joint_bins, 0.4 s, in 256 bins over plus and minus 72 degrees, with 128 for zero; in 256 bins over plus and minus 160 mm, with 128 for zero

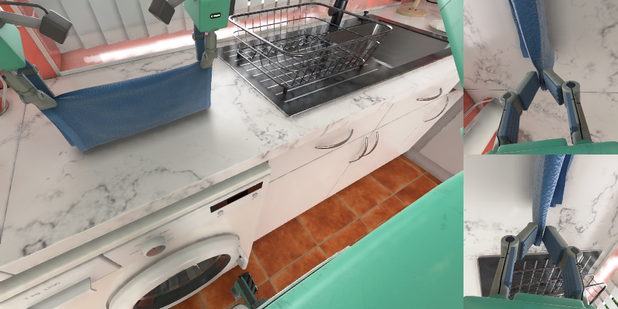R joints 119 38 80 107 -82 -85 -23, 516 -195 1067, 30 0 -96, 96 0 30, 8. L joints 122 23 77 100 -78 -81 -16, 515 94 1066, 29 0 -96, -96 0 -29, 7. Torso joints 259. Base. Camera 112 -38 1259, 57 -32 -76, -48 -88 0

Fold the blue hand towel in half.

123 136 120 162 100 137 158 16 127 131 119 161 101 140 163 9 128 128 128 128
